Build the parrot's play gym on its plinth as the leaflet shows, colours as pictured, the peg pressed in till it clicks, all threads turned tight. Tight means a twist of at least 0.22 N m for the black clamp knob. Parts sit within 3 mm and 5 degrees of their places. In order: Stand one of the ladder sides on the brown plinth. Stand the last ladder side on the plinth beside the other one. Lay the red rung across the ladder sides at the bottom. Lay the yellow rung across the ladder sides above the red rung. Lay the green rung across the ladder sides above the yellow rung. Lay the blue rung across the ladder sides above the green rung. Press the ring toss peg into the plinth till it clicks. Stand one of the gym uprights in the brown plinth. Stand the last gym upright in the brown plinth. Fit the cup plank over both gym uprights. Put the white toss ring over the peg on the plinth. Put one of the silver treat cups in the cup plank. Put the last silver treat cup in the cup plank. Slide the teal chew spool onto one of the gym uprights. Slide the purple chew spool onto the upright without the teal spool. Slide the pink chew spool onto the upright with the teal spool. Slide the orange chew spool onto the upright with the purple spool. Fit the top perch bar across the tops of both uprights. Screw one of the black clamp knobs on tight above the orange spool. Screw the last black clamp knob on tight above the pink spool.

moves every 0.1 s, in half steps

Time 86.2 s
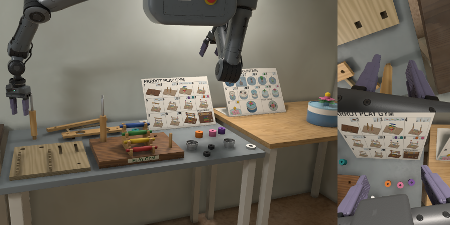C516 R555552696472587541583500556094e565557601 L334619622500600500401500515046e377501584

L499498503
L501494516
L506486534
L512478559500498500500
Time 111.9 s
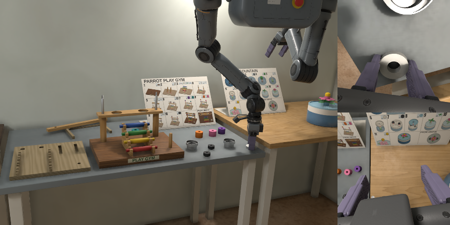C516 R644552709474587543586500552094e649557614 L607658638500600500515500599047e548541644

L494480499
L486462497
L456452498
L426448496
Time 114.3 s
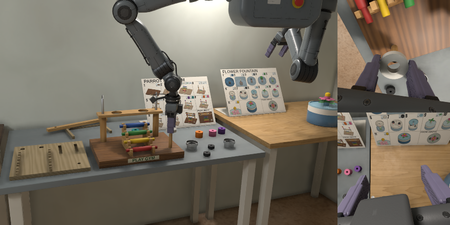C516 R644552709474587543586500552094e649557614 L508629610500600500515500599047e459500598

hold
hold
L501510502
L499522503
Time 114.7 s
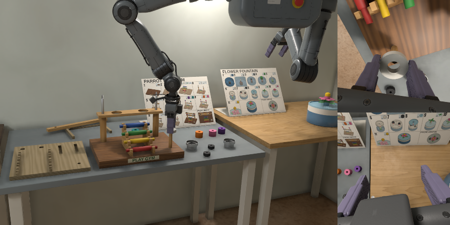C516 R644552709474587543586500552094e649557614 L508630611500600500515500599047e459501598

L501530502
L501538502
L500554500
L500568500
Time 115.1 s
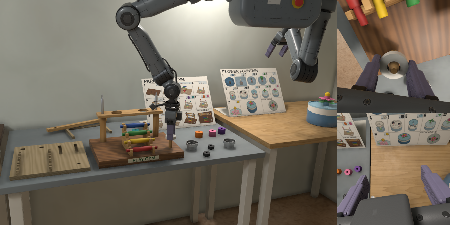C516 R644552709474587543586500552094e649557614 L508639611500600500515500599047e462507602

L500560500
L500544500
L499524498
hold
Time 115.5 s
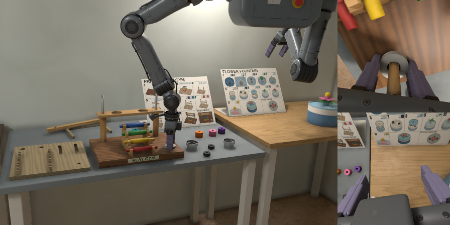C516 R644552710474587543586500552094e649557614 L508649611500600500515500599047e466515605

L500504500
hold
L500504500500500500513
hold
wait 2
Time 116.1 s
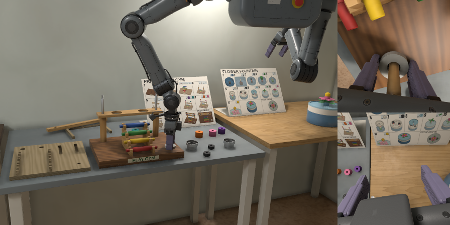C516 R644552709474587543586500552094e649557614 L508649611500600500515500599050e466515605

hold
hold
L502498499
L503482501
L510464505500500500522
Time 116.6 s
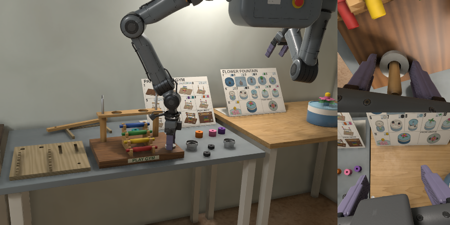C516 R644552709474587543586500552094e649557614 L509648611500600500515500599060e466514604

L544468519e501496516
L578484532e520524537
L602494543e533542548
L601498542e542548549
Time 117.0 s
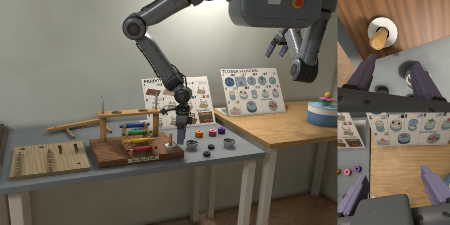C516 R644552710474587543586500552094e649557614 L520643616500600500515500599062e469517610

L601500542e552550550
L602500543e558552548
L602500543e563552545
L601500542e569550543
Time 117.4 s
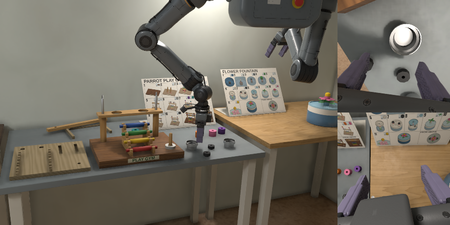C516 R644552710474587543586500552094e649557614 L543643625500600500515500599082e481528621

L601500542e575548542
L601500542e579544537
L601500542e584542534
L597500539e585536531
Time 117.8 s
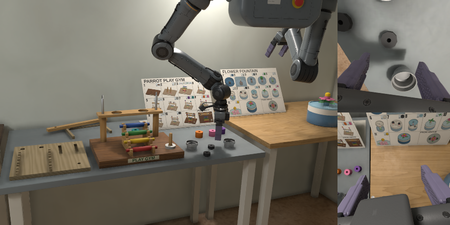C516 R644552710474587543586500552094e649557614 L568643636500600500515500599082e499538629

L577500531e570524523
L552498521
L524500511
L508500505
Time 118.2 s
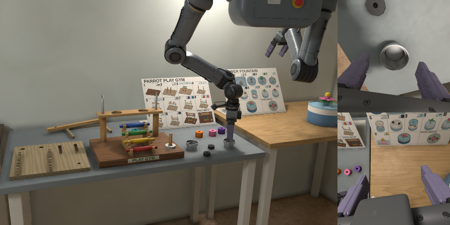C516 R644552710474587543586500552094e649557614 L581643640500600500515500599082e510542633

hold
hold
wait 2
L497500499
hold
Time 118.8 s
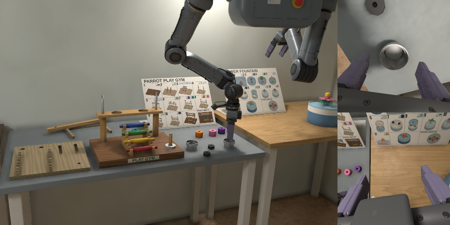C516 R644552710474587543586500552094e649557614 L581643641500600500515500599082e510542633

hold
hold
L501518502
L501534502
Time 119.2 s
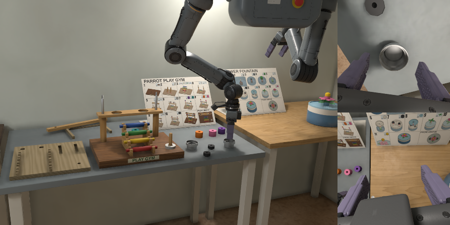C516 R644552710474587543586500552094e649557614 L580645641500600500515500599082e511542633

L502540499
L500538500
L500522500
hold
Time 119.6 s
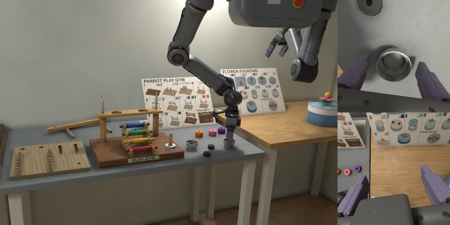C516 R644552709474587543586500552094e649557614 L581652641500600500515500599082e514544632

L500500500
L500500500500500500460
L500500500500500500460
L500500500500500500460
hold
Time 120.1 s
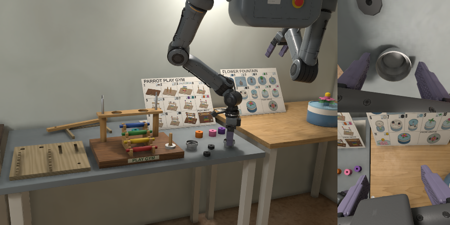C516 R644552709474587543586500552094e649557614 L581652641500600500515500599073e514544632

L500500500500500500460
L500500500500500500460
L500500500500500500490
L500500500500500500490
L500500500500500500490
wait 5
L497482502
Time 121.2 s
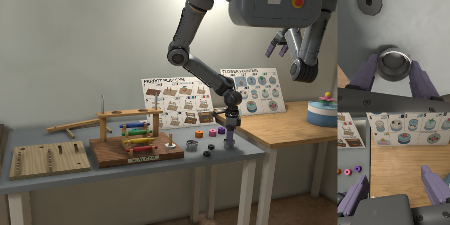C516 R644552709474587543586500552094e649557614 L581652641500600500515500599057e514544632

L486464504
L457458514
L426460522
L411458529e423456503
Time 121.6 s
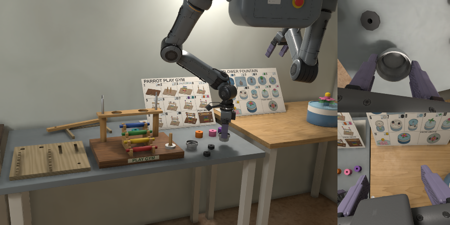C516 R644552709474587543586500552094e649557614 L572643644500600500515500599057e503539632

L409460528e423452500
L409460528e426450493
L408460527e430450488
L409460528e434448483
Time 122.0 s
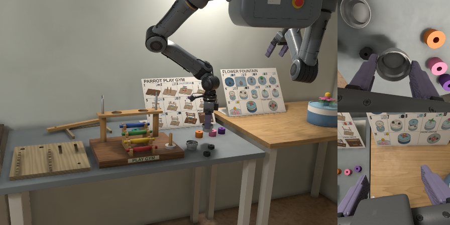C516 R644552709474587543586500552094e649557614 L551634650500600500515500599057e487528631

L410460530e439446480
L409460528e444446479
L409460528
L407460530
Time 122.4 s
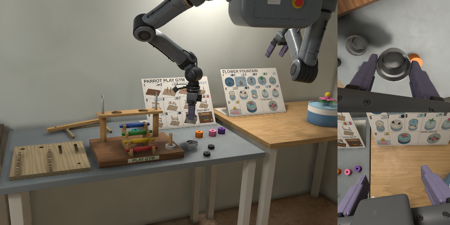C516 R644552709474587543586500552094e649557614 L531625656500600500515500599057e474516626

L408460531
L409460528
L409460528
L409460528
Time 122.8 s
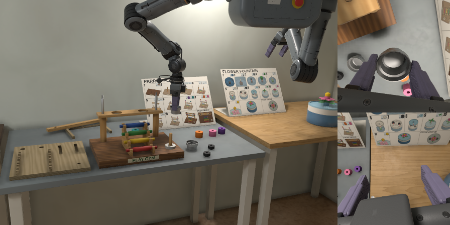C516 R644552710474587543586500552094e649557614 L511616663500600500515500599057e466506620

L408460527
L407460525
L406460521
L406462506e480460470
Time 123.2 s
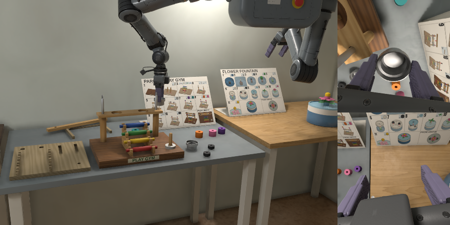C516 R644552710474587543586500552094e649557614 L490607668500600500515500599057e461497614

L409466485e480460458
L431482449e481464445
L456498419
L480510403
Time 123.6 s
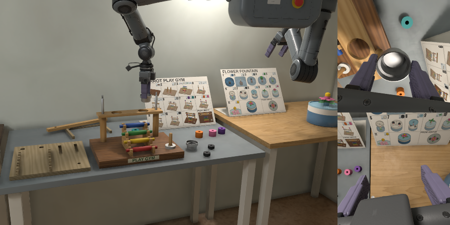C516 R644552710474587543585500552094e649557614 L475603659500600500515500599057e456489602

L494514403
L501518428
L500520457
L501512483
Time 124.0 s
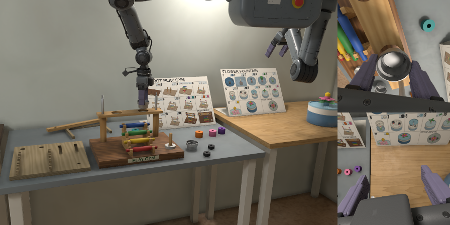C516 R644552709474587543586500552094e649557614 L474607643500600500515500599057e455486592

hold
L499500498
hold
hold
L501506502
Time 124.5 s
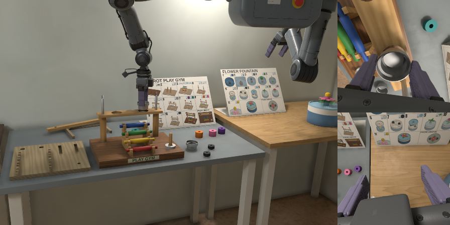C516 R644552709474587543586500552094e649557614 L474608642500600500515500599057e455486592

L501516502
L500524500
L500526500
L502526499
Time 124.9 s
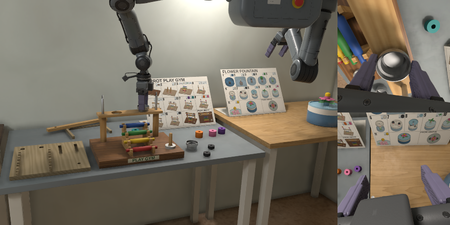C516 R644552709474587543586500552094e649557614 L474613642500600500515500599057e456488594

L500524500
L500516500
hold
hold
L500504500500498500513
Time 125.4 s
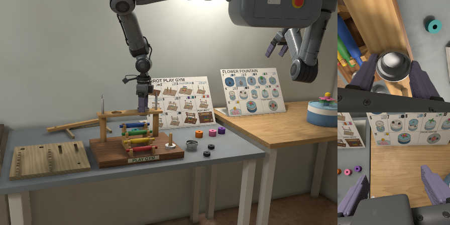C516 R644552710474587543586500552094e649557614 L474615642500600500515500599057e456490595

hold
L500504500500500500500
hold
hold
